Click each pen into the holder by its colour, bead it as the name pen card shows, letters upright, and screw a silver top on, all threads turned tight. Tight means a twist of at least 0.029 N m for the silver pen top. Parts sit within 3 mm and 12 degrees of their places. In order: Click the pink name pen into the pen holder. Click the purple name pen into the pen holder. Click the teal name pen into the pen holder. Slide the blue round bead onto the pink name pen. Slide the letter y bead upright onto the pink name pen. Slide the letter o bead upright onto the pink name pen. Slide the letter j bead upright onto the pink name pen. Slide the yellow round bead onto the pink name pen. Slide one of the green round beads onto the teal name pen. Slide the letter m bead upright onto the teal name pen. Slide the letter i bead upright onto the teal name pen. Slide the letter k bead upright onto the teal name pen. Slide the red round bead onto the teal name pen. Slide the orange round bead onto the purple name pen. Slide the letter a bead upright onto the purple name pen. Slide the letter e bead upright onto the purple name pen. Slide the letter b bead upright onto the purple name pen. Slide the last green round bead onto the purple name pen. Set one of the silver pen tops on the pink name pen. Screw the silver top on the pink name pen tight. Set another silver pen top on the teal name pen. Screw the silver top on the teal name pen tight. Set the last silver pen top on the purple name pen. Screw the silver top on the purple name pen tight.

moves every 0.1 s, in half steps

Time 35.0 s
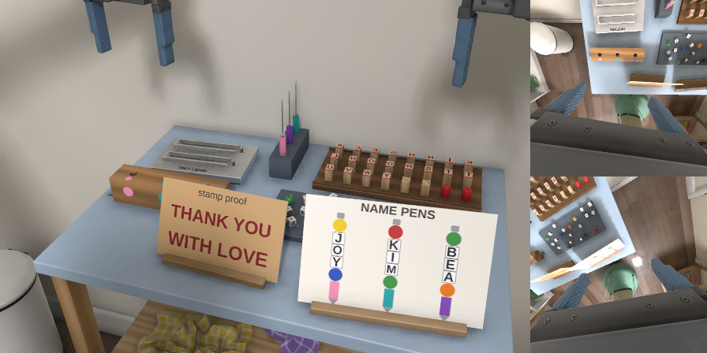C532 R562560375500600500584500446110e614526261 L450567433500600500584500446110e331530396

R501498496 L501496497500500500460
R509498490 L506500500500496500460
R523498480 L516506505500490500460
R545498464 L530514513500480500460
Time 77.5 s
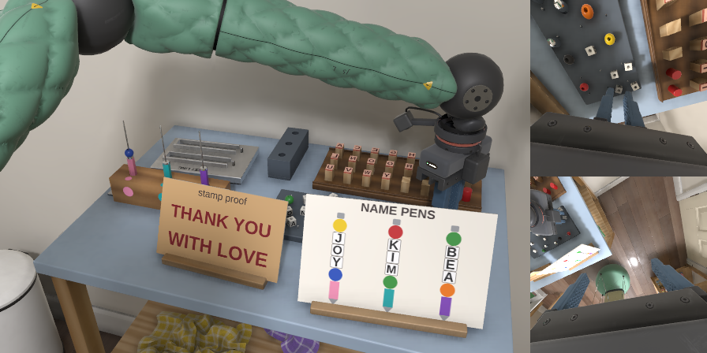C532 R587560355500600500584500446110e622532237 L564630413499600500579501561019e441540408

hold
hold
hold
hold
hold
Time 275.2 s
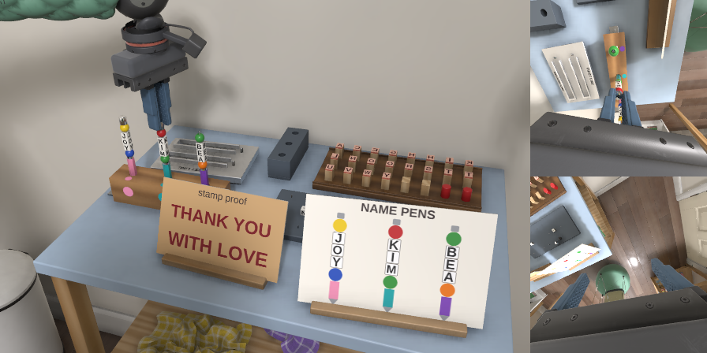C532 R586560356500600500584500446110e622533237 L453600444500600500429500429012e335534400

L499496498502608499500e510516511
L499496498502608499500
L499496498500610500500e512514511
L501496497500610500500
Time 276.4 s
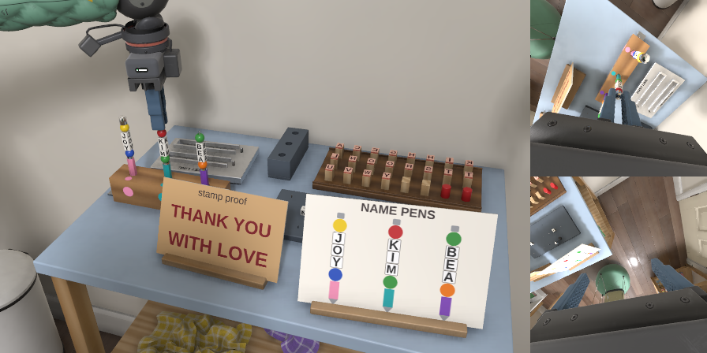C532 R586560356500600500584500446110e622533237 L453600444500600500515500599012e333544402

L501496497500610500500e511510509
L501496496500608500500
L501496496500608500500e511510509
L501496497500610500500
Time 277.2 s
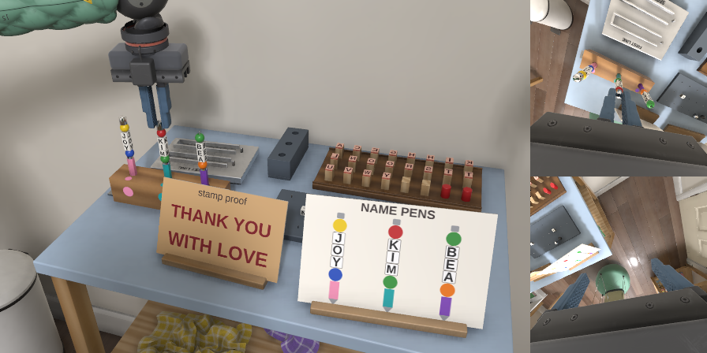C532 R586560355500600500584500446110e622533237 L453600444500600500597500475013e333549404

L501496497500608500500e511512509
L499498498500608500500
L499498498500602500510e513506508
L501498497500564500507
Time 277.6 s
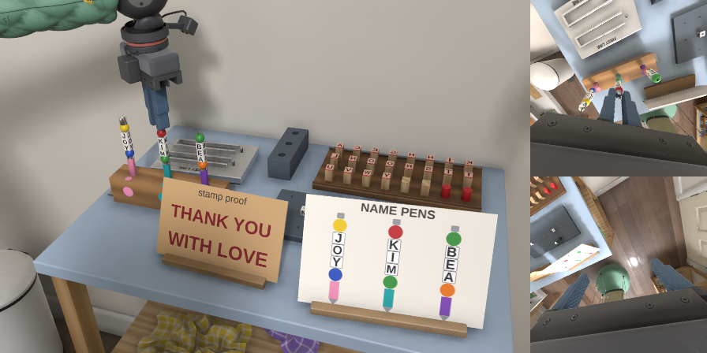C532 R586560355500600500584500446110e622533237 L453600444500600500554500416022e333551404

hold
hold
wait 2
L501478496
L504460494500496500500
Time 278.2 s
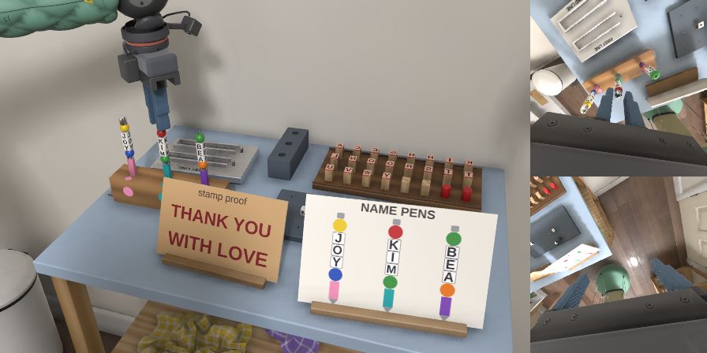C532 R586560356500600500584500446110e622533237 L453599444500600500550500414020e333550404

L521460487500484500500
L535470480500470500500
L545482476501464502500
L547494476501462502500e549476515
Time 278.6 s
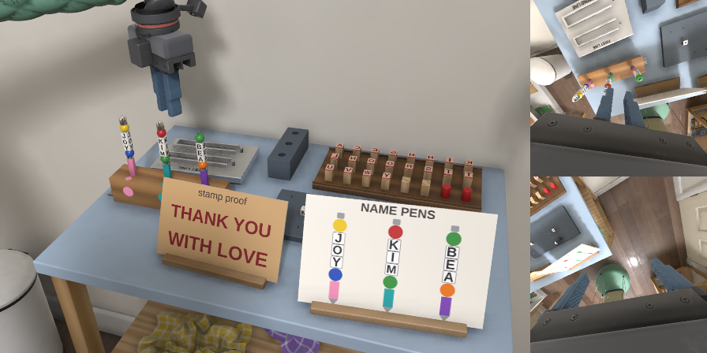C532 R586560355500600500584500446110e622533237 L459593441500600500563500423020e338547406

L547500476500462500500
L543502477499464498500
L543502477500464500500
L543504477500464500500
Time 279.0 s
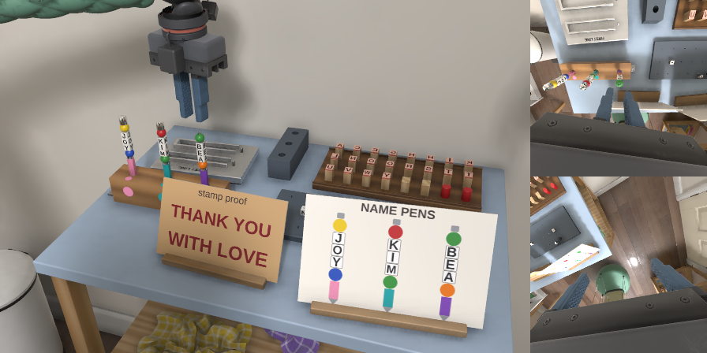C532 R586560355500600500584500446110e622533237 L469594437500600500582500443020e346543408

L544506475502462499500
L544508475502462499500e549488513
L545512476500462500500e551488512
L543514477499464498500e551492512
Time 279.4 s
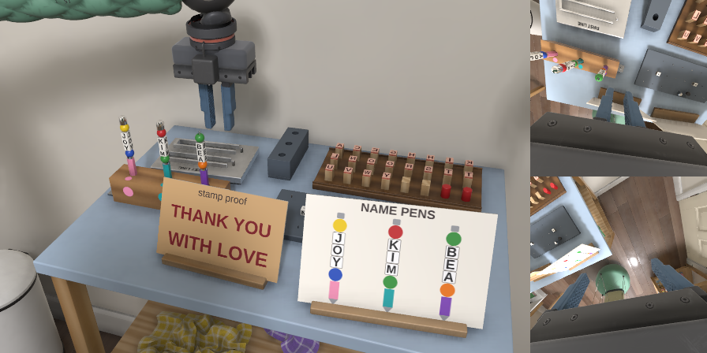C532 R586560355500600500584500446110e622533237 L480596432499600500596501473020e355540410

L543518477499464498500e551496512
L543516477500464500500e553496512
L543516477500464500500e554496511
L543516477500464500500
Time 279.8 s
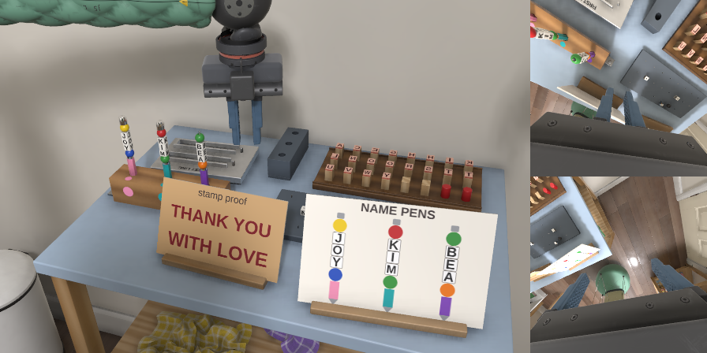C532 R586560355500600500584500446110e622533237 L489600427500600500600500497020e364538412

L541516478500464500500
L541518478500462500500
L543516477502462499500
L543516477501462497500e557494506
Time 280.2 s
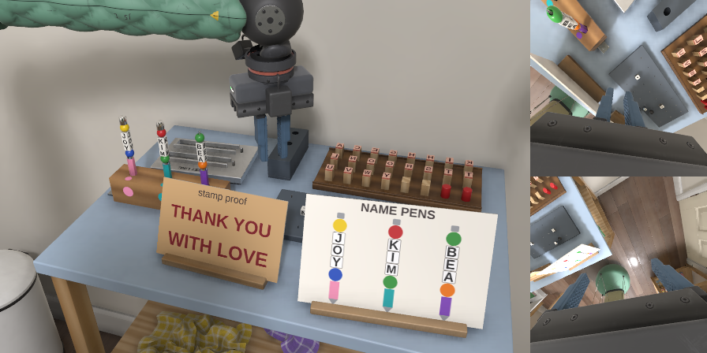C532 R587560355500600500584500446110e622533237 L500605422499600500596501529020e374536414

L543516477499464498500
L541516478500464500500
L543518477500462500500
L543516477500464500500
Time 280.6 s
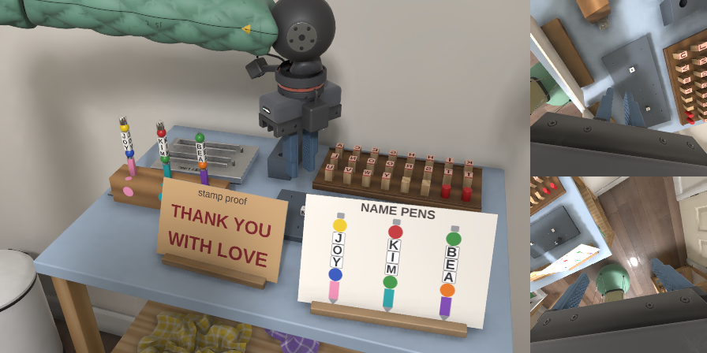C532 R587560355500600500584500446110e622533237 L510609418499600500583501555020e385534414

L541516478499464498500
L541518478499464498500e557498500
L541518478500462500500
L543516477502464499500
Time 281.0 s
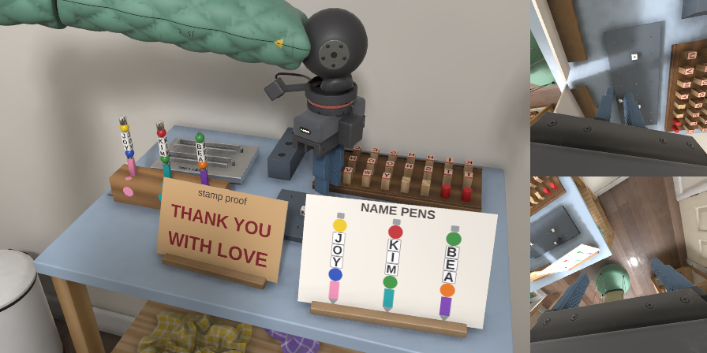C532 R587560355500600500584500446110e622533237 L520614413500600500565501576020e395532414

L543518477502464499500
L542520480500462500500
L538536481499466498500
L533552480499470498500
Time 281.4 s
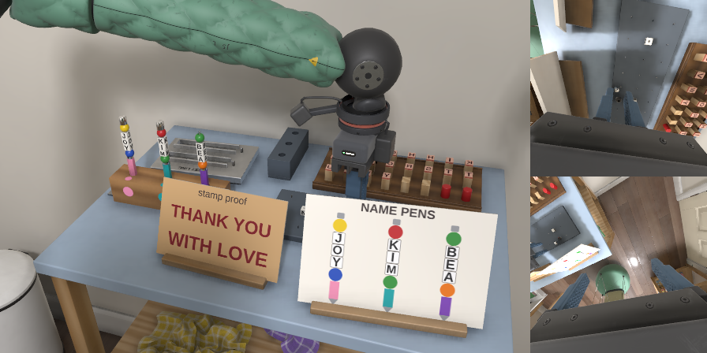C532 R587560355500600500584500446110e622533237 L528619409499600500544500590020e406533413

L521550489500478500500e549524502
L510542492500488500500e537520502
L503520497
hold
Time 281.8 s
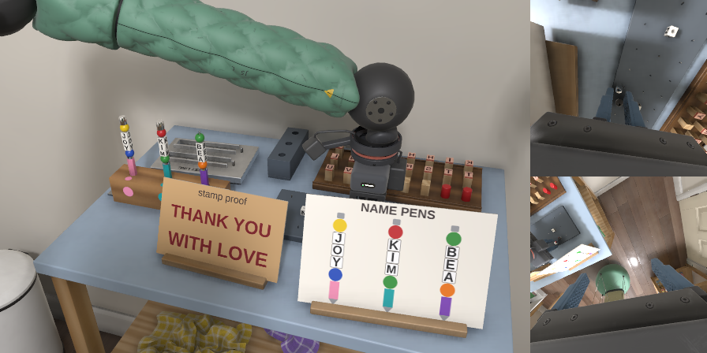C532 R587560355500600500584500446110e622532237 L533629407499600500531501595020e412536414

L497496499
hold
hold
hold
L496498501
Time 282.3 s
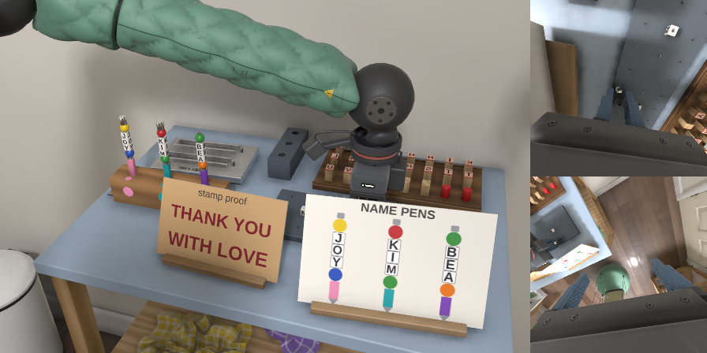C532 R587560355500600500584500446110e622533237 L533629407500600500531500595020e412536414

hold
L496498501
hold
hold
L497506499
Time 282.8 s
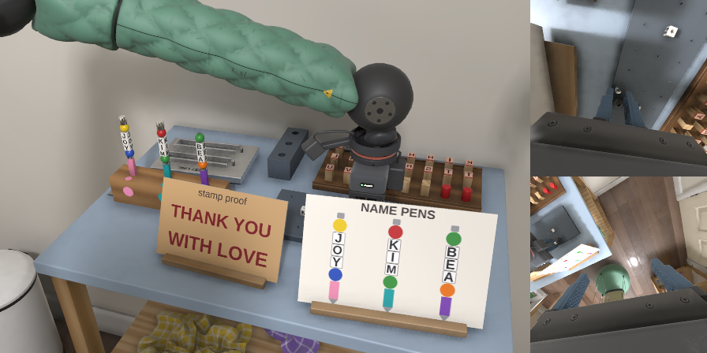C532 R587560355500600500584500446110e622533237 L533630407500600500531500595020e412536414

L497516499
L497520499502498499500
L498518501
L497510499500500500500
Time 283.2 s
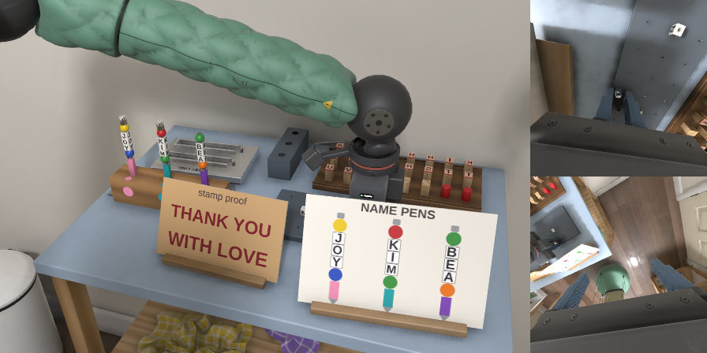C532 R587560355500600500584500446110e622533237 L533634407500600500530500595020e413538414

hold
hold
L498496501500500500480
hold
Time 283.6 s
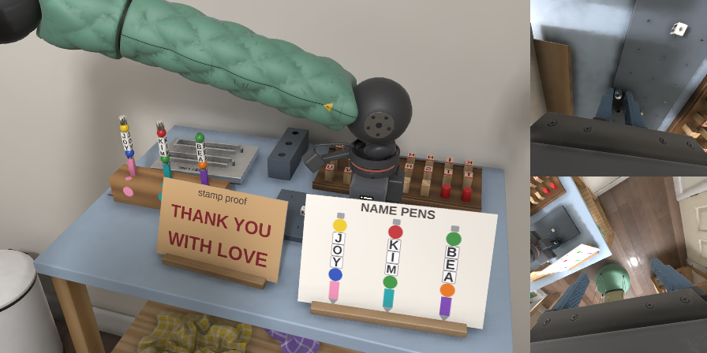C532 R587560355500600500584500446110e622533237 L533634407500600500531500595020e413538414

L497498499
hold
L496494499
L494480500499498498500
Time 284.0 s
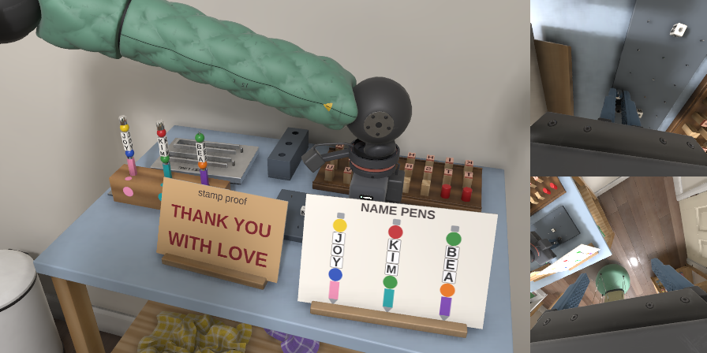C532 R587560355500600500584500446110e622533237 L533634407500600500530500595012e413538414

L491464503499494498500
L474454511500484500500
L458454519500472500500
L450456525500466500500e461480496
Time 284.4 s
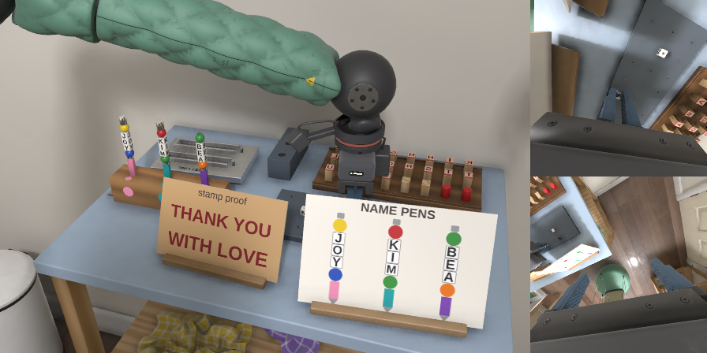C532 R587560355500600500584500446110e622533237 L527625410500600500515500599012e406534414

L447464524500464500500e463482496
L449466524500462500500e463488498
L449468524500464500500e463490498
L448468526501464502500
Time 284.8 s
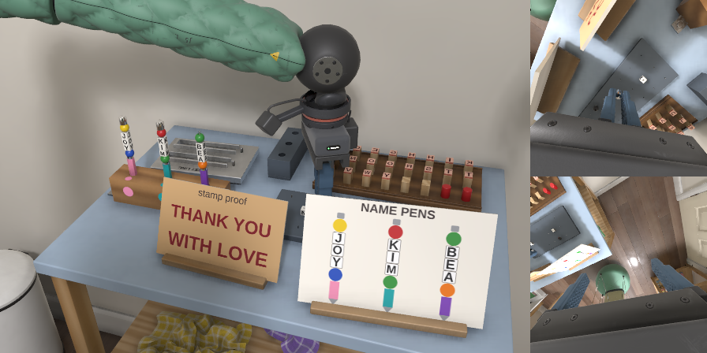C532 R587560355500600500584500446110e622533237 L515618416500600500487500599012e394528412

L447468524500464500500
L449466524500464500500
L449468524500464500500
L447468524500464500500
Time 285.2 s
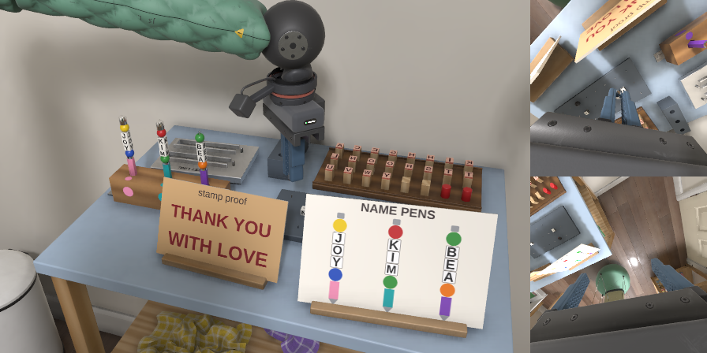C532 R587560355500600500584500446110e622533237 L506612420500600500463500593012e383525410

L447468524500464500500e465488491
L450466526500464500500
L449466524500464500500
L449468524500464500500
